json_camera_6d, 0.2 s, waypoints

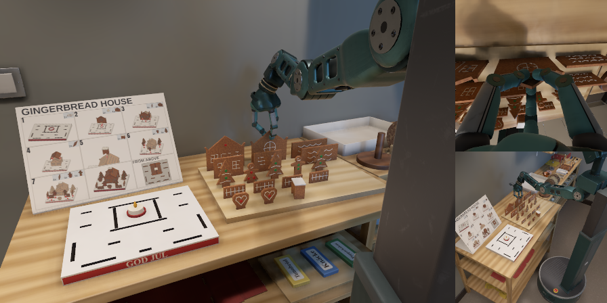R 144 -61 1068, 17 90 40, 97 -7 -25, 9, tips 0 -12 153, 10 6 153, -13 8 153. Base. Camera 448, -2 -93 -36
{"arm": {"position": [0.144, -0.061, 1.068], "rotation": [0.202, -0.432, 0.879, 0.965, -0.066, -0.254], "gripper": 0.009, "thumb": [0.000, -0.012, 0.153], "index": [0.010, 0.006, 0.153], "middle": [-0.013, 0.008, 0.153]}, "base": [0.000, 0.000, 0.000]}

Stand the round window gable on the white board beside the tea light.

{"arm": {"position": [0.144, -0.061, 1.068], "rotation": [0.202, -0.432, 0.879, 0.965, -0.066, -0.254], "gripper": 0.000, "thumb": [0.000, -0.006, 0.152], "index": [0.009, 0.005, 0.152], "middle": [-0.013, 0.008, 0.152]}, "base": [0.000, 0.000, 0.000]}
